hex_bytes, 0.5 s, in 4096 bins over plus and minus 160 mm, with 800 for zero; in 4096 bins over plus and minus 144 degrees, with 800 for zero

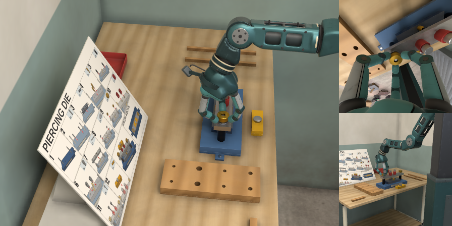R 142 935 1072, 16 98 8, 87 -17 45, 29, tips 0 -22 151, 20 12 152, -20 12 153. Base. Camera 1849, 0 66 76, 100 0 0

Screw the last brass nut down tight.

7DC7FE7DC80089E49AB1B80079280C85D83780D7AB83F80C800800800
